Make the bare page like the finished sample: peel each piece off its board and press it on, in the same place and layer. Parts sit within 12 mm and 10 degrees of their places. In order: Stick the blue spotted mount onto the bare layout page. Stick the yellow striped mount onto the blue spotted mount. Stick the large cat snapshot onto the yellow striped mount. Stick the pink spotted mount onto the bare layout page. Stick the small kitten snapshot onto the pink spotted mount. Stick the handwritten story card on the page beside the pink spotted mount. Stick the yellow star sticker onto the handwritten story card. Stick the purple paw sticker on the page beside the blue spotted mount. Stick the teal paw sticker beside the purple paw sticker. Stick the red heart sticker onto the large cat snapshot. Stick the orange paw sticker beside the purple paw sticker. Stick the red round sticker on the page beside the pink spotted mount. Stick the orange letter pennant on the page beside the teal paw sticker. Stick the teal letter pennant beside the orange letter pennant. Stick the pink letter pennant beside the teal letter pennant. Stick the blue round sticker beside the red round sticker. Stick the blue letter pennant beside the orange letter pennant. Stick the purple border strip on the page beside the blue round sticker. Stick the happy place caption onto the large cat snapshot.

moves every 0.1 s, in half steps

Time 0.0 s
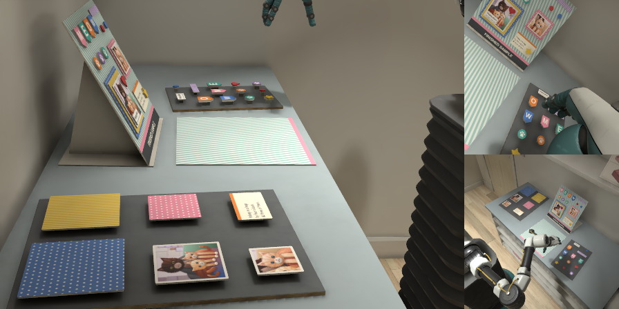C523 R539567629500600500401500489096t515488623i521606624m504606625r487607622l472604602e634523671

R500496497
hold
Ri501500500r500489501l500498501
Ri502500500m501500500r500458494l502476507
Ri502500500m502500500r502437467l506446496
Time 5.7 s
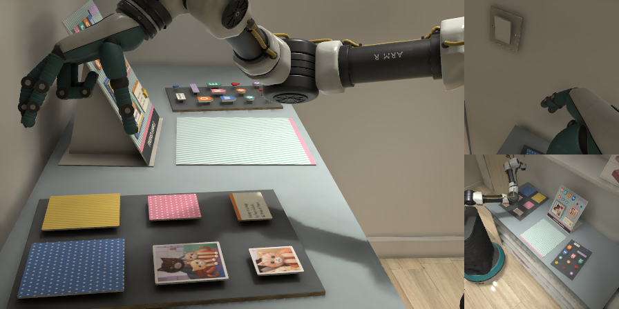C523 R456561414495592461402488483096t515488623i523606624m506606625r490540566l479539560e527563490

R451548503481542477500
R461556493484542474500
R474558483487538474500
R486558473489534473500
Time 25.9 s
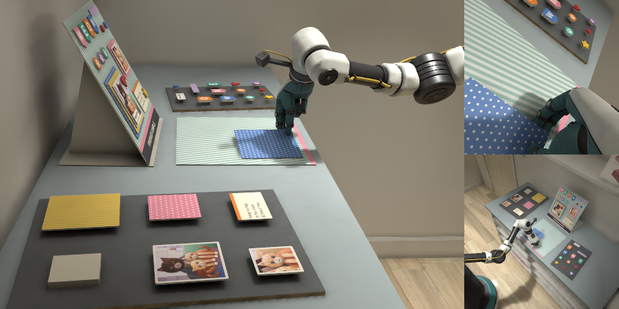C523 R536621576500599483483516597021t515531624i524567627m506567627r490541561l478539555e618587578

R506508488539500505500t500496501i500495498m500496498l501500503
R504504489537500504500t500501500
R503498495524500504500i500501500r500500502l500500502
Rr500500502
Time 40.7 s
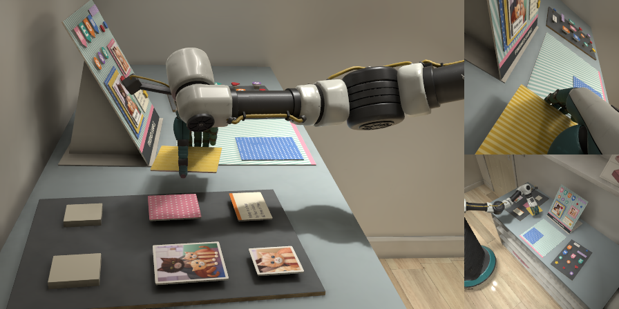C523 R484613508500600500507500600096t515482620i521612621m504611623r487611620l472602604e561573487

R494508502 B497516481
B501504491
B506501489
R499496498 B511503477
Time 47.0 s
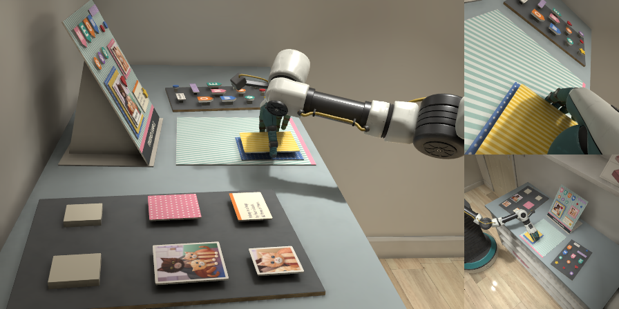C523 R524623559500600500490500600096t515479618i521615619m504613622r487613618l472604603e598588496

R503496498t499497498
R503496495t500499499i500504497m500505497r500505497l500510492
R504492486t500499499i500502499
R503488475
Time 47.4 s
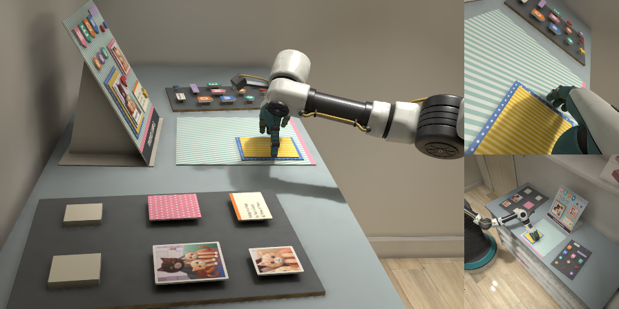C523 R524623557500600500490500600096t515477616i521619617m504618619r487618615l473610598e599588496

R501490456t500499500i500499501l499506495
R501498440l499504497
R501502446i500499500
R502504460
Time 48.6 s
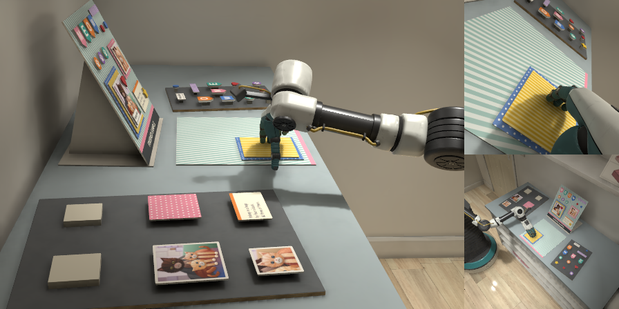C523 R524625546500600502490498600096t515476617i521617617m504619618r487619615l472614596e603593494

R502472496t500503502i500496503m500495504r500495503l500496503
R495452478500500503500t500505503
R488438456499498506500i500495503m500495503r500495503
R478438433499498506500
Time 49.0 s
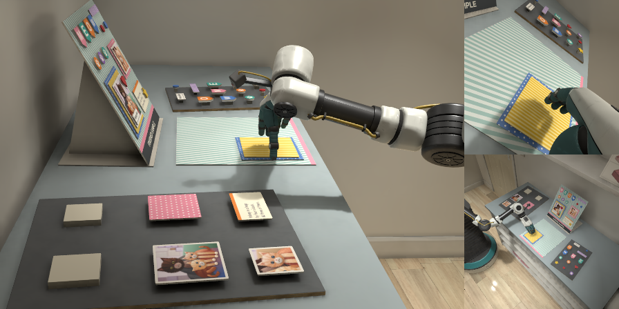C523 R522616540498600501490499599096t515480619i521613620m504613622r487613618l473607600e602591495

R471444416501496507500t500502501i500498501
R467452406499496508500t500501500i500497502m500498501
R467456404499496508500t500501500i500499500m500499500l499503498
R467464401501498507500
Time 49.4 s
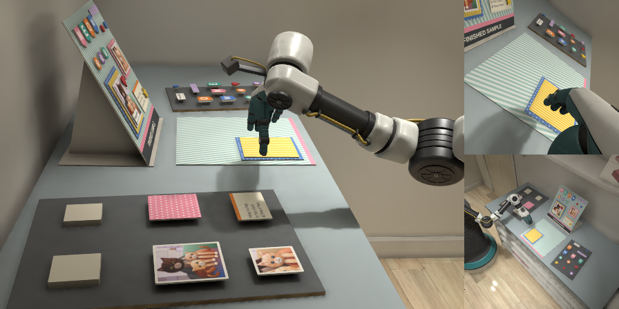C523 R515606521492600501488498599096t515482620i521610621m504611622r487613618l472609599e594596486

R466472399501498504500m500501500l499503498
R466478396500498503500i500501500l500501499
R468484398498496501500
R468492395l500499500
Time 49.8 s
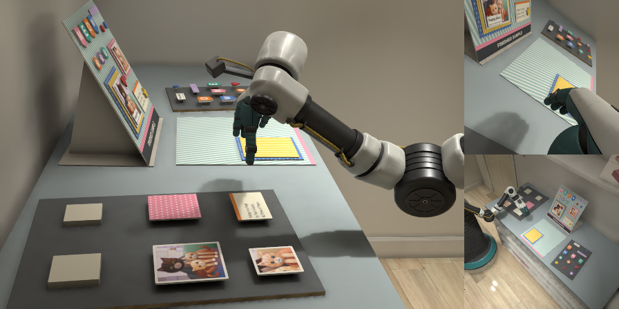C523 R508603499490599501486498599096t515482620i521611621m504612622r487613618l472610598e582601467

R469498397500498500500
R468502395502498499500
R468504395500498497500
R471508396500498497500l500500501
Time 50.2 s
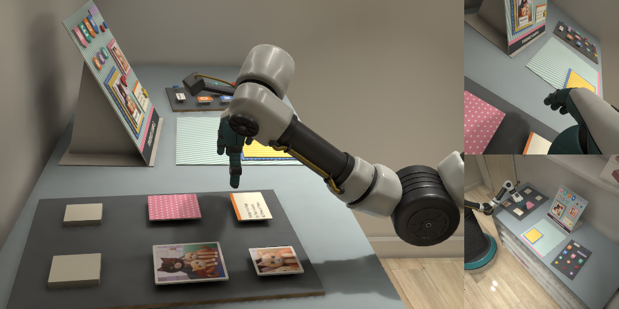C523 R501604477492600501485498599096t515482620i521611621m504612622r487613618l472609598e575602445

R471510396502500496500
R471512396501500494500
R469514397499498496500
R470516398499498496500l500500499
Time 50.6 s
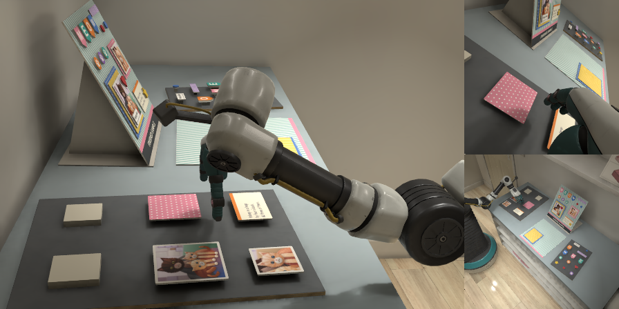C523 R494607456495600502484498599096t515482620i521611621m504612622r487613618l472609599e571598427

R472516400501500494500
R474514406501500494500
R478514418l500501499
R484510438500498497500l500501499
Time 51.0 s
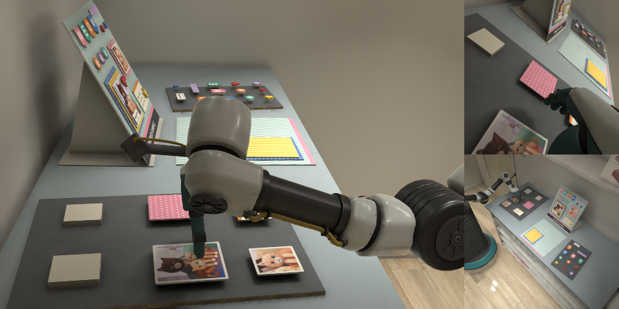C523 R489611437499600502484497599096t515482620i521611621m504612622r487613618l473606601e569592414

R489504457l499503498
R497500480
R501498492l499504497
Rl500502499
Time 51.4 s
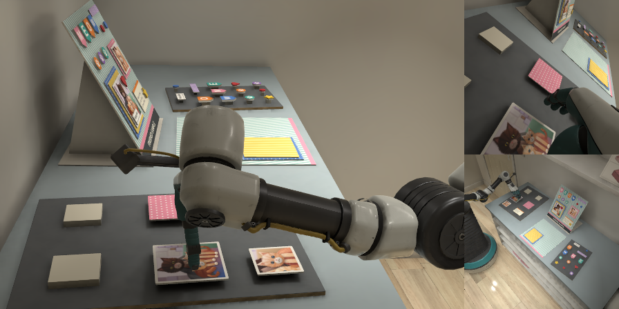C523 R488612433500600503483497599096t515482620i521611621m504612622r487613618l472607600e568590411

hold
hold
Rl500501499
R500496500
hold
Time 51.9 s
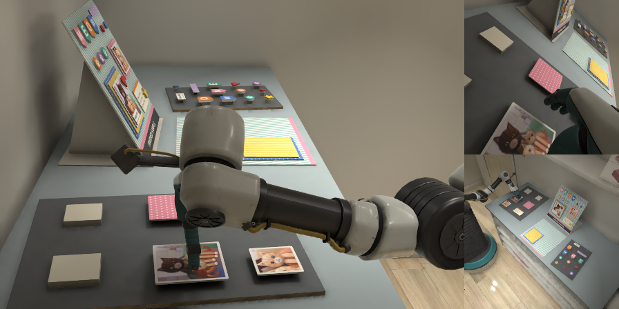C523 R488612433500600502483498598096t515482620i521611621m504612622r487613618l472609599e568589411

hold
hold
R504508499
R506520501
R504534502499502498500
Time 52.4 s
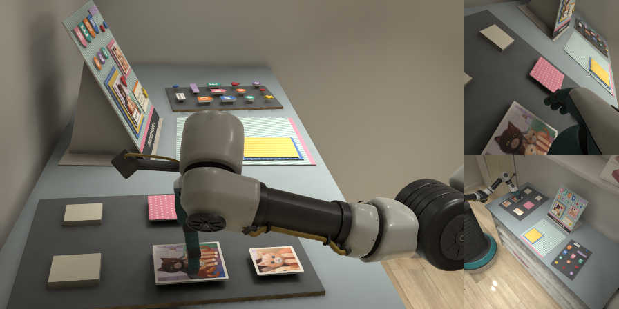C523 R488614434500600502483498599096t515482620i521611621m504612622r487613618l472609599e569591411

R503540500t500501501m500499500r500498501l500499501
R504538499t500504501i500498501m500498500
R503526498t500502501m500498501r500498501
R502510499t500503501
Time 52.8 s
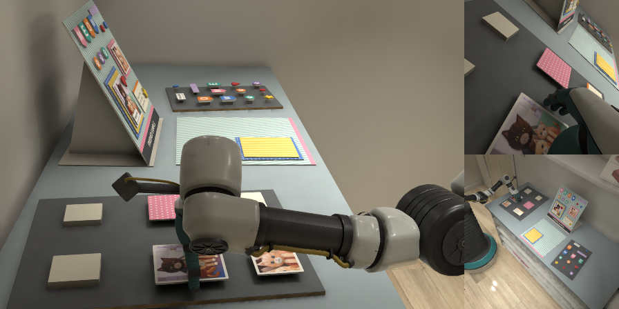C523 R488622434500600502484498599096t515485621i521610622m504611623r487611619l472608600e570593412

Rt500504502i500498501m500499501
Rt501500500i500499500
Rt500503501i500497501m500498500r500495502l500495503
Rt500501501i500497502m500495502r500496502l500494504
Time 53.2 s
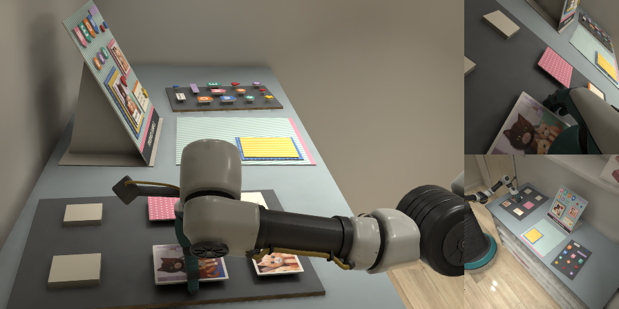C523 R488623434500600502484498599096t515487622i521608622m504609623r487609620l472607601e570593412

Ri500498502
Rt500501501i500497501r500493501
Rt500503501i500495501m500494500r500494500l500497502
Ri500498500m500495500r500495500l500497502
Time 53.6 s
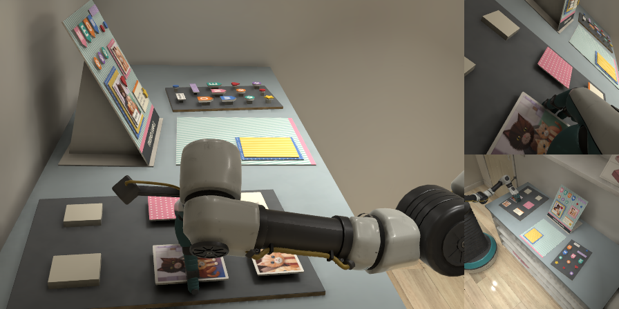C523 R488623434500600502484498599096t515488623i521604625m504604625r487602622l472602604e570593412

Rt500499500i501501500m500495500r500501500l500497502
Ri500501500m500499500r500499500l500497501
Rt500505501i500498500
R503498498t500508502i500496501m500498500
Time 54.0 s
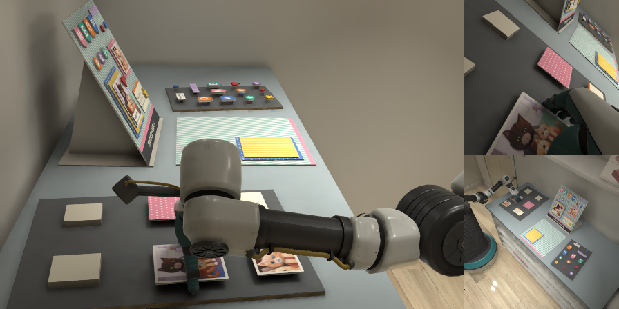C523 R488623434500600502484498599096t515487623i521604625m504601625r487602621l472597606e570593412

Rr500498501
Rt500509503i500493502m500492501r500497501l500497502
hold
Ri500493501m500493500r500498500
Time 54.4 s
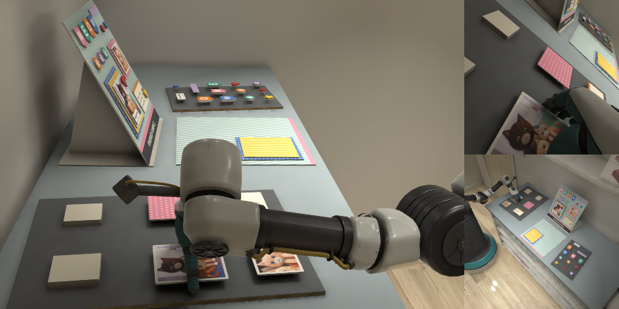C523 R488623434500600502484498599096t515488623i521602625m504600626r487601622l472595607e570593412

Rt500510503i500494501m500495500
R502490496
R502476496
R504464512
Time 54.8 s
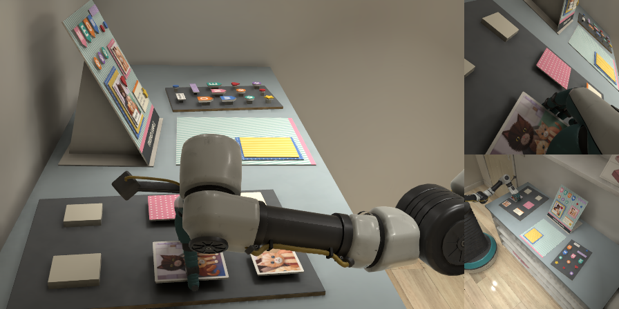C523 R488620434501600502484499599096t515488623i521601625m504599625r487601621l472594607e570592412

R511458537
R521464565i500496501r500498501
R529474584498502501500
R533484596
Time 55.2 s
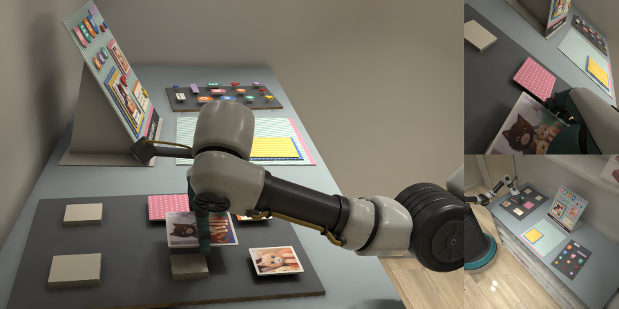C523 R492614448500600501485499599096t515488623i521601625m504599625r487601622l472594607e570595419

R533488599500502500500
R533492599502502499500r500499500
R533492599
R532492602503502500500
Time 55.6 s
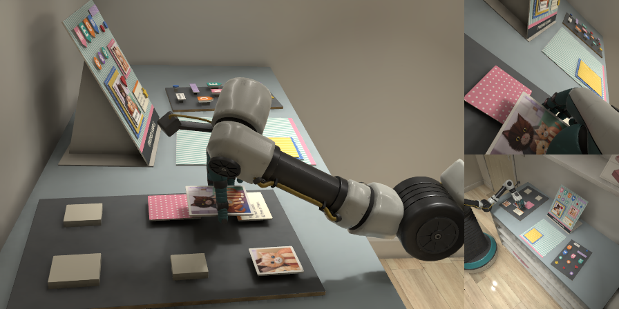C523 R499613470500600501485499599096t515488623i521601625m504599625r487601622l472594607e573601434

R532494602500504500500
R533494599500504500500
R533494599
R533494599
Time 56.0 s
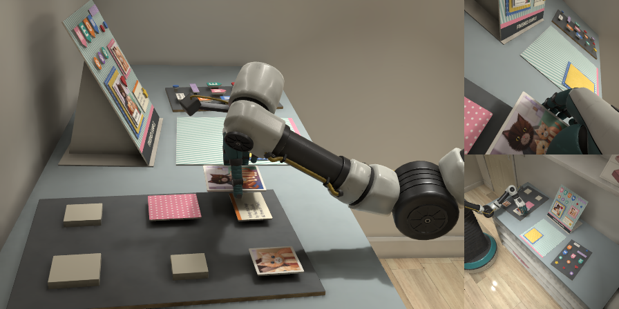C523 R505613491500600501487499599096t515488623i521601625m504599625r487601622l472594607e577603451

R533492599501502502500
R533492599
R533492599502502499500
R533494599502502499500
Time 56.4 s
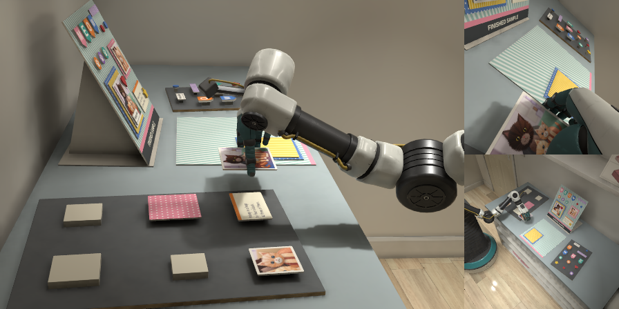C523 R511612513500600502489499599096t515488623i521601625m504599625r487601622l472594607e584600470

R533494599500504500500
R533494599t498510503
R533494599
R533492599501502502500
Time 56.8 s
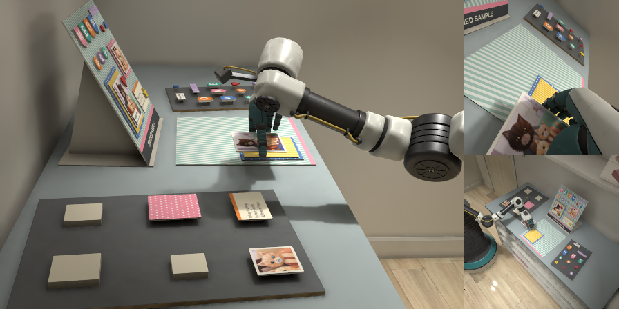C523 R518612534500600501490499600096t514488623i521601625m504599625r487601622l472594607e592594486

R533492599
R531492593501502502500
R529494582
R524494565502502499500t501510503
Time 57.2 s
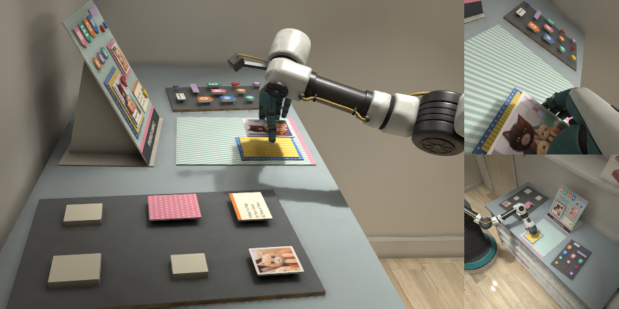C523 R523612552500600501491499600096t514488623i521601625m504599625r487601622l472594607e598586496

R517494548
R511494527
R506496511501500502500
hold
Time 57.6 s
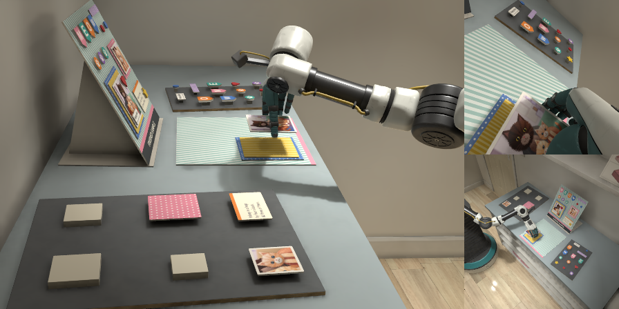C523 R525612559500600501492499600096t515488623i521601625m504599625r487601622l472594607e598584498

hold
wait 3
R503494495
hold
hold
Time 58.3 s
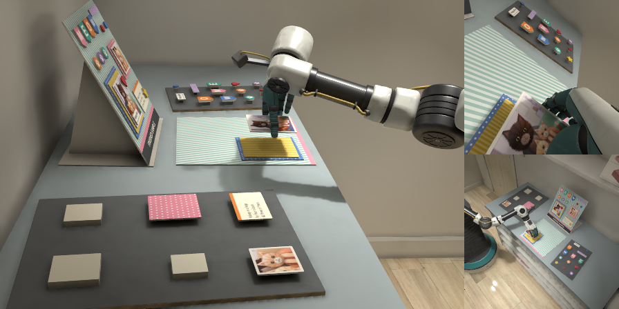C523 R525611559500600502492498600096t515488623i521601625m504599625r487601622l472594607e599584499

hold
R503506500
R502518503
R502534503
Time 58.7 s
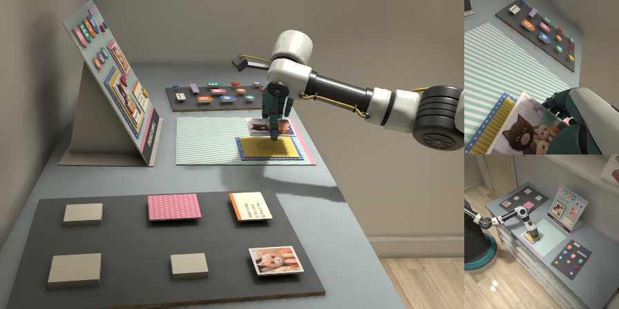C523 R525614559500600502492498600096t515488623i521601625m504599625r487601622l472594607e599584498

R503540500
R502536499
R502526499t499507502i500497501m500497500
R503512498t500502501i500499500m500499500r500499500
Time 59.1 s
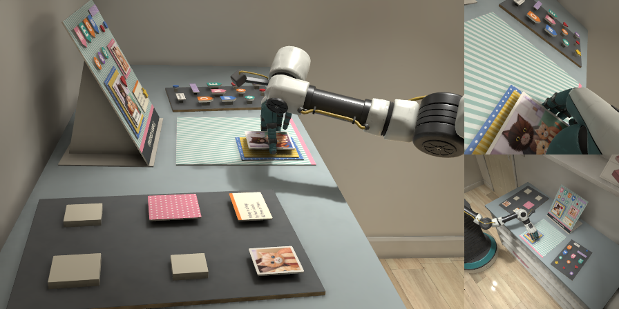C523 R525622560500600501492499600096t515488623i521601625m504599625r487601622l472594607e598587496

Rt500499500i500501500m500501500r500501500l500501500
Rt500497499i500503500m500503500r500504500l500503499
Rt500497498m500504500r500505500l500504498
Ri500502499
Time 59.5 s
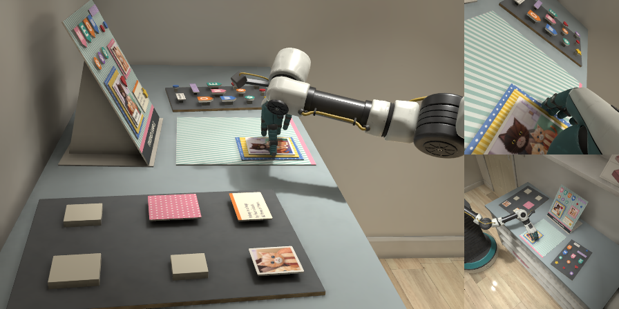C523 R525622560500600502492498600096t515485622i521604625m504603625r487605622l472597606e599587496

Rt500501501i500503499m500505500r500503500l500509495
hold
R503494498t500500501i500503499m500504499r500503499l500507496
R501490489
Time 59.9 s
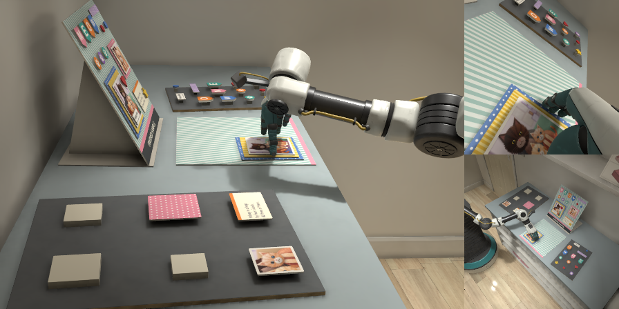C523 R525622559500600502492498600096t515485622i521608623m504608625r487609621l472606601e599587496

R503488478
R502490460498500501500t500501500
R500492449497500500500
R500496454497500500500
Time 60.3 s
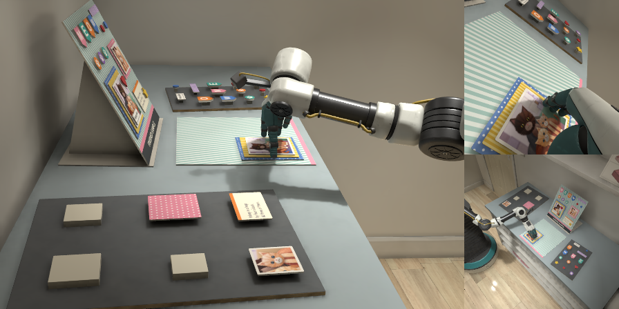C523 R525621553500600501492499600096t515486622i521608623m504608624r487610621l472606601e601589496

R500502464
R502510480
R501512492
R502508499
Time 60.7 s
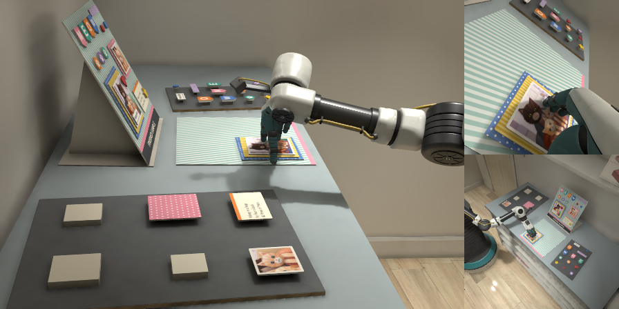C523 R524622548500600501492499600096t515486622i521608623m504609624r487610621l472606601e602591495

hold
hold
R502492499
R501476494
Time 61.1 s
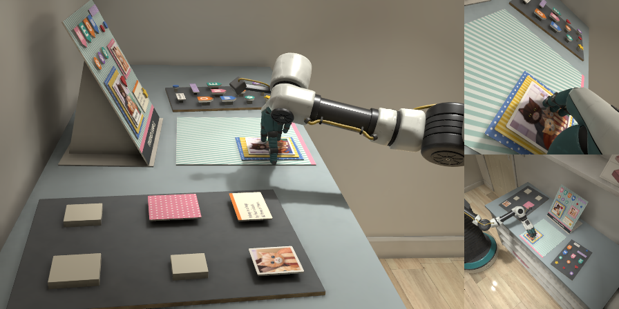C523 R524622548500600501492499600096t515486622i521608623m504609624r487610621l472606601e602591495

R488462479
R475458456500498500500
R458466431500496500500
R448476416
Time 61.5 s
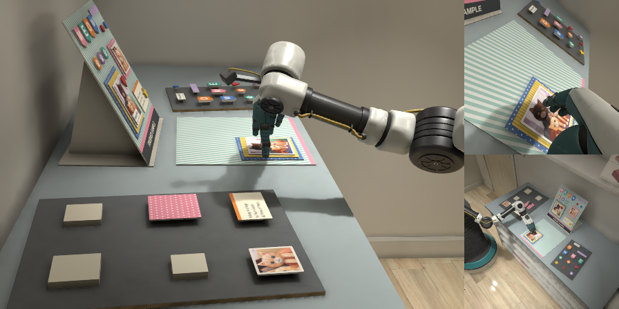C523 R518615538500600500491500600096t515486622i521608623m504609624r487610621l472606601e595592490

R443484410500498500500
R443488410500496500500
R445490411
R446490413500496500500
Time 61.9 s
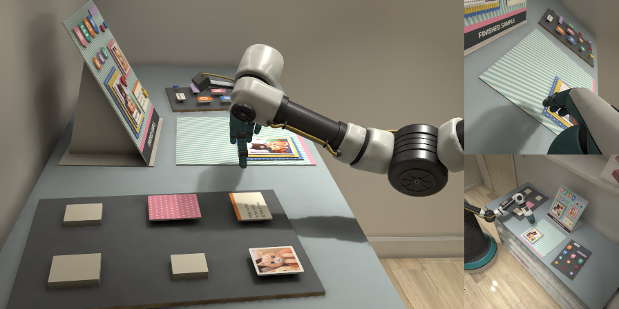C523 R505613519500600500489500599096t515486622i521608623m504609624r487610621l472606601e582595474

R445490411
R445490411500496500500
R443490410
R443490410498496501500
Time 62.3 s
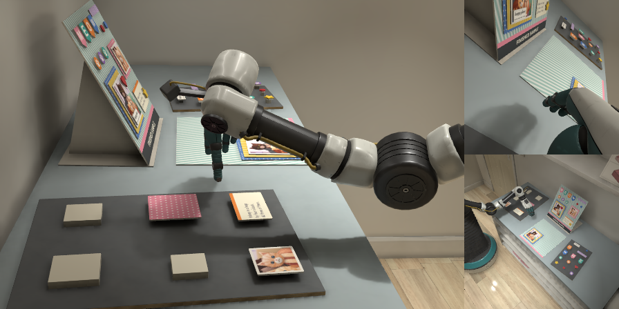C523 R493612500500600500486500599096t515486622i521608623m504609624r487610621l472606601e571593458

R443490410
R448490411500498500500
R451490419500498500500
R458492431501496502500
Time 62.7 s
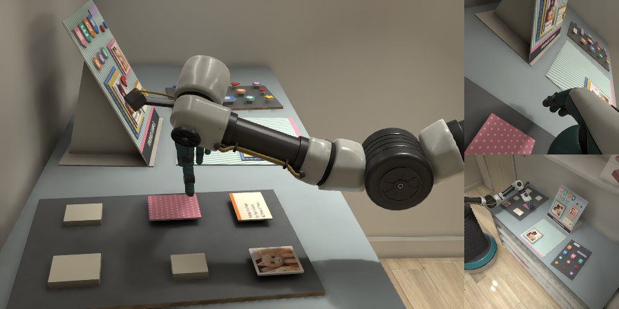C523 R482611483501600500484500599096t515486622i521608623m504609624r487610621l472606601e563586444

R469492448
R481494464
R491494482498500501500
hold
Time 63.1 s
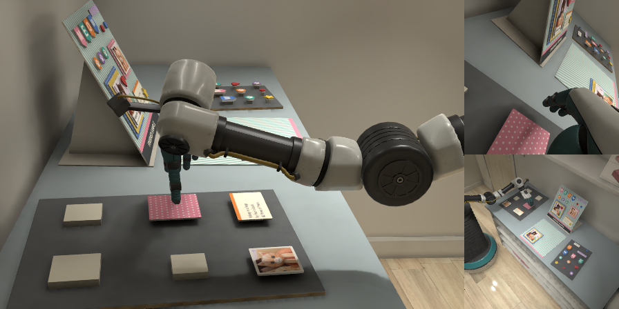C523 R478610477500600500483500599096t515486622i521608623m504608624r487610621l472606601e560582438

hold
hold
R503496498
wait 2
Ri501499500r500491501l500499501
Rt500501501i502498501m501499501r500461497l501480507
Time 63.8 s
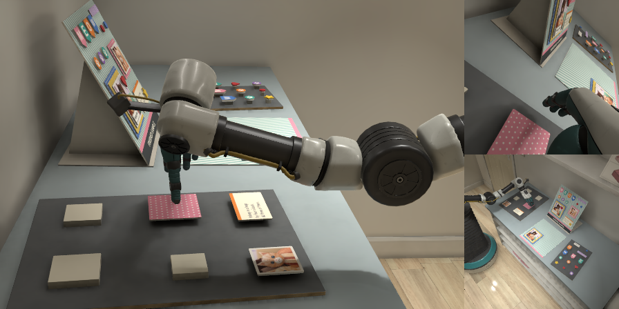C523 R478610477500600500483500599096t515486622i521608623m504609624r487607621l472606601e560582438

Rt500502501i502498501m502498501r502436472l505446499
Rr503445453l507437471
Rr502474451l506458455
Rr501495472l502487464
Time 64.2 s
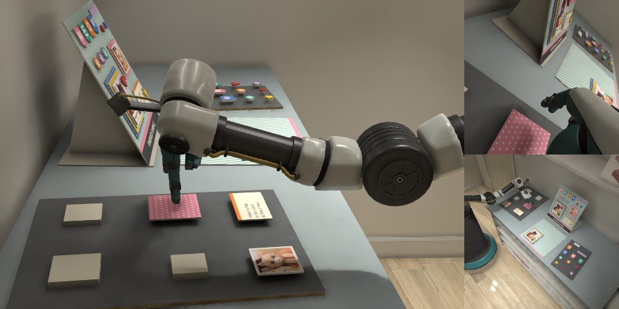C523 R478610477500600500483500599096t515487623i523606624m506607625r490540576l479539577e560582438

Rl500499486
Rl501500497
R503502498t500501500i501499500m500499500l501500498
R503512498
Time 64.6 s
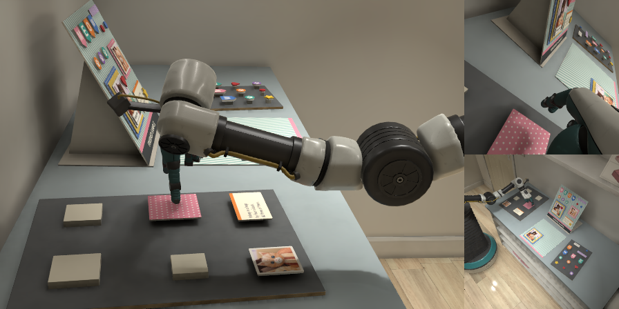C523 R478611477500600500483500599096t515488623i523605624m506607625r490540566l479538563e560582438

R503528498m500499500
R503540498l500500499
R503542498t500502501i500498501m500497500
R503534498
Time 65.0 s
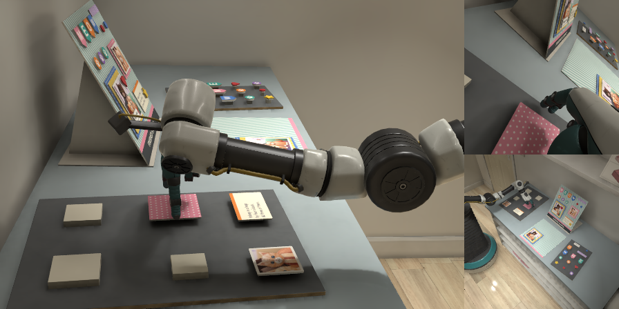C523 R478619476500600500483500599096t515489623i524605624m506605625r490540566l479538561e561584438

R504518499l500501499
R504506499
hold
hold
Rt500506500i500495500m500495500
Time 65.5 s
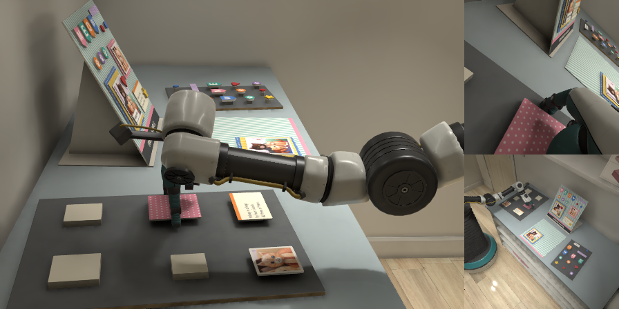C523 R478622477500600500483500599096t515491624i524603625m506603625r490540566l479539560e562585438

hold
Rt500505500i500496500m500495500
Rt499500500i500496500m500495500
Ri500495500m500495500
